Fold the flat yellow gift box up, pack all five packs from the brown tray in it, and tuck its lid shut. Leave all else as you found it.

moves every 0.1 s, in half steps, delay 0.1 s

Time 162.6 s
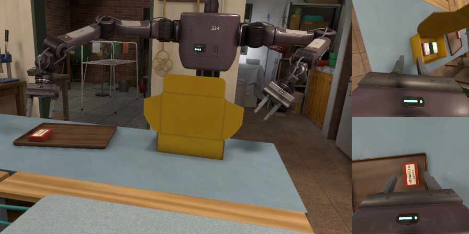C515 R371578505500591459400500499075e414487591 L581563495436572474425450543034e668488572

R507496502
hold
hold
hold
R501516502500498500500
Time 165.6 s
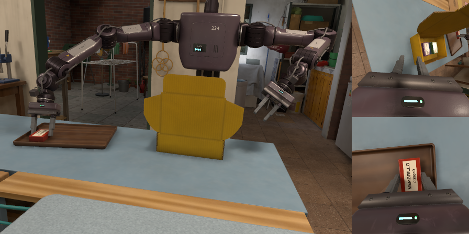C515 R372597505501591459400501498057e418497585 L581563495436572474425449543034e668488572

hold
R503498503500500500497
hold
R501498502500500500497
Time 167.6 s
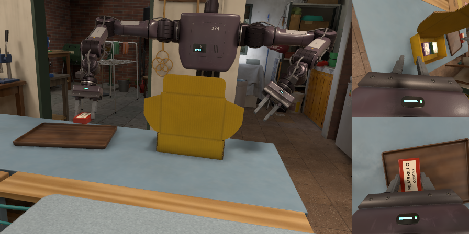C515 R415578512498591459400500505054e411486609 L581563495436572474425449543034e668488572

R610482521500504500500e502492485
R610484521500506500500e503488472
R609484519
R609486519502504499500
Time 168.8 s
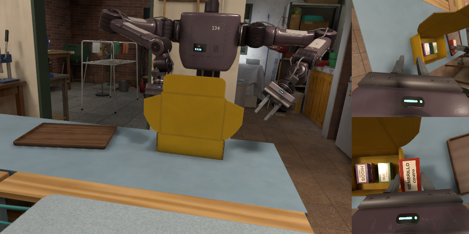C515 R487573511493591460401500517054e426481569 L581563495436572474425449543034e668488572

R595502477500504500500e589504425
R580500482500504500500e577510443
R555500489
R533500493
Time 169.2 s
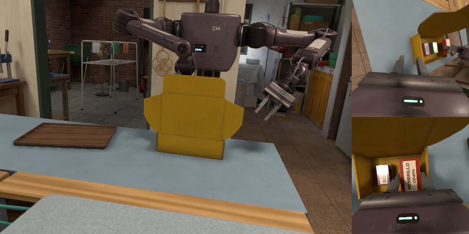C515 R507574506492592461402500520054e445483552 L582563495436572474425449543034e668488572

R514498498
hold
hold
hold
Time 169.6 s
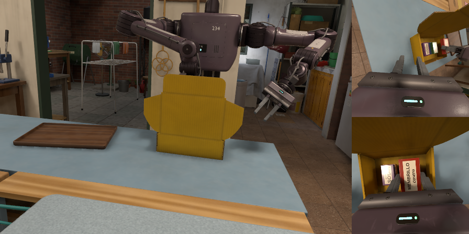C515 R510574505492591460402500520054e449483550 L581563495436572474425449543034e668488572

R499498502500502500500
hold
R498510501
R495528497
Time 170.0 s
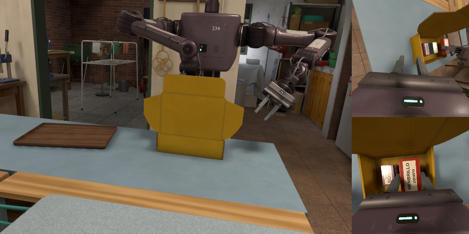C515 R510574505492592461402500521054e449483550 L581563495436572474425449543034e668488572

R495544495498502501500
R497552497
R498546501
R499528502
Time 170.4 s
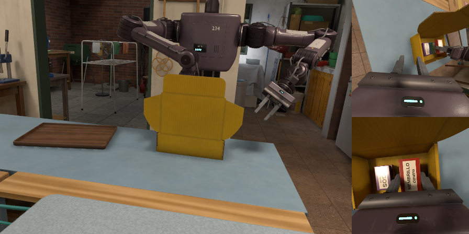C515 R509585504491591460402500522054e451489549 L581563495436572474425449543034e668488572

R499512502499500498514
hold
R499498502
hold
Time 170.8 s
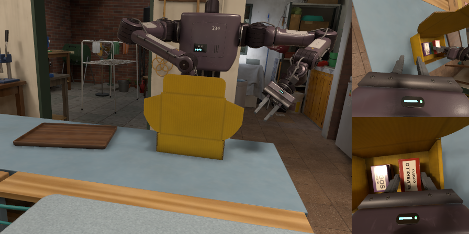C515 R509588504492591460402500522066e451491549 L581563495436572474425449543034e668488572

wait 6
R497500503
hold
R497500503
hold
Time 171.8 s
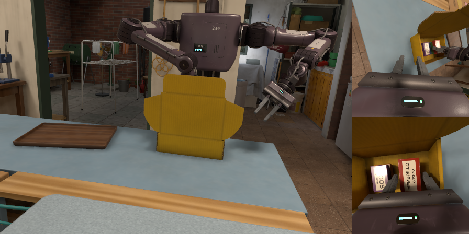C515 R509588504491591460402500522068e450491549 L581563495436572474425449543034e668488572

hold
R499488502
R499474502
R497460503 L499498502502500501500
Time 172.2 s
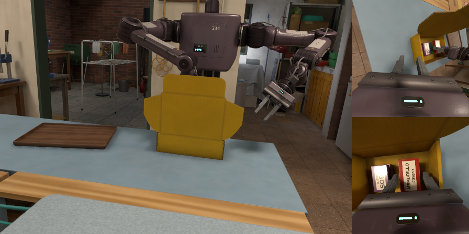C515 R509586504491591460402500522068e450491549 L581563495436572474425449543034e668488572

R493454504503502497460 L498498501504498501467
R485452504506506490460e473470514 L495498497511496501500
R476458509508510485460e460476522 L493496496518494503500
R467470509513514480460 L492496492523490506500
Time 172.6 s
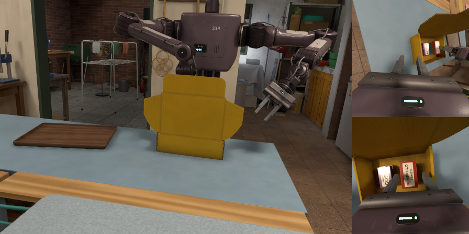C515 R507577504495593463403504525057e446485551 L581563495436573477425446538034e668489571

R461482511516516475460 L493494490527488509500
R458488514517516472465 L493494490531488508500
R458490514519518472500 L491494490531488508500
R460490513519518472500 L491496490531488508500
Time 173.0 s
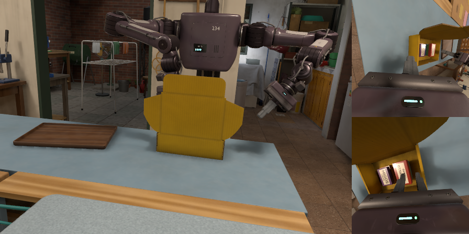C515 R499573507509596474409519538024e434485561 L579562492433573487426435518000e665490565

R460490513518518474500 L493496490532488510500
R460488511518518474500 L492494488532488510500
R460488511517518472500 L493494490531488508500
R458488512517518472500 L491494490531488508500
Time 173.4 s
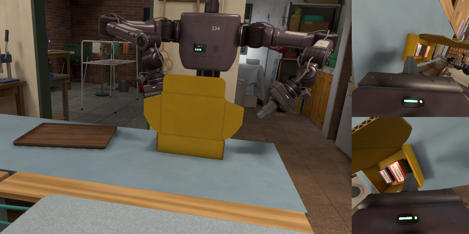C515 R490570509526595485421530553000e424486572 L578561489429570499430429495000e662492557

R460488511519516472500 L491494490531488508500
R464486506519516472500 L491494490531488508500
R469488500518518474500 L490496488531488508500
R476488496518518474500 L491496490531488508500e474506468
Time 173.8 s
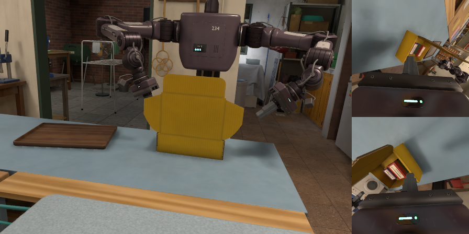C515 R482568510545589493436537567000e419488581 L576560486425565509435429471000e657493551

R479488491517518472500 L492496492531488508500e475504470
R480488489517518472500 L492496492531488508500e474506468
R482488488517518472500 L492496492531488508500
R484486488517518472500 L491494490530488510500
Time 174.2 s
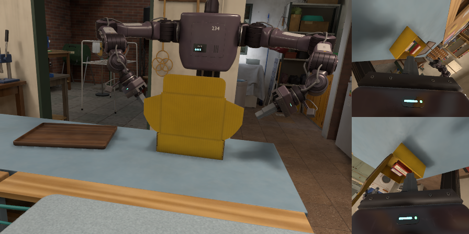C515 R477565508562579497454539580000e418490583 L574560484420558517443436448000e653495545

R482488488517518472500 L491496490530488510500
R482488486518518474500 L492496492531488508500
R482486486520518474500 L492496492531488508500
R484486486517516472500 L491496490531488508500
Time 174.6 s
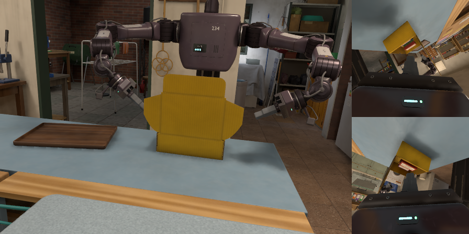C515 R473563505576565497474535590000e419493582 L572559481415548522453448429000e648497540

R482488486517518472500 L491496490531488508500
R482486486517518472500 L491494490532488510500
R482486486517518472500 L489494491532488510500
R485486483518518474500 L489496491531488508500
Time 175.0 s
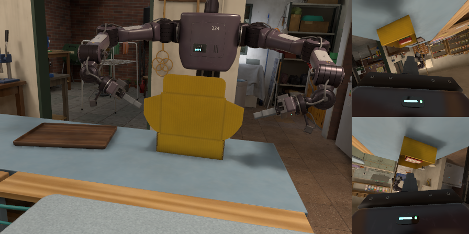C515 R469560501588548493494526596000e420497580 L570558478410536524463464414000e642500536

R489486482520518474500 L487494489531488508500
R498486480517518472500 L482492486531488508500
R504490478515518473500 L479494485531488508500
R511492478516516475500 L480494487527490509500
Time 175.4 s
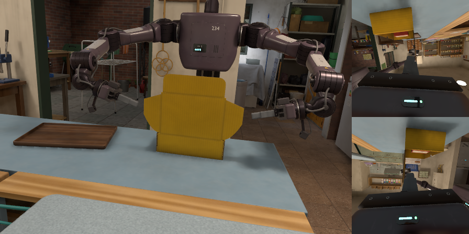C515 R467557496594530486511512599000e423501577 L567557475406525523472485405000e636503532

R511492480513512480500 L480492489523490506500
R511494487508508485500 L483494492516492504500
R509494493506506490500 L491496496509496504500
R506496498 L496496501505498503500
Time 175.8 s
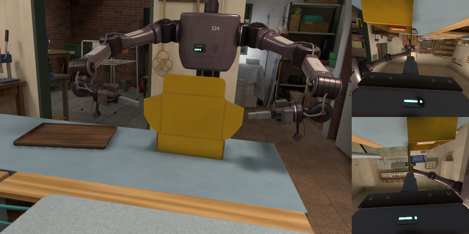C515 R468556492596518480520501598000e425507576 L563556472404518521479499402000e631506530

R502498501500502500500
hold
hold
hold
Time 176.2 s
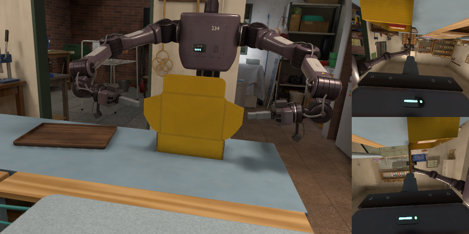C515 R469556491596517479522501598000e426508576 L563556471404517520479500402000e630507529

hold
R505498505 L497496505
L498496507
hold
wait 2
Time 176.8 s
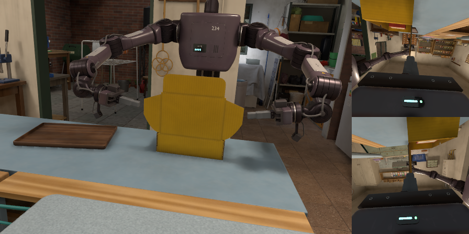C515 R469556491596517479521501598000e425509577 L563556472404517520479500402000e630507530

R516496498502500499500 L487498506499500498500e501504502
R529494494502498499500 L475496507e506510507
R526496497 L479498508e501508504
R515496500 L490498507e494506500
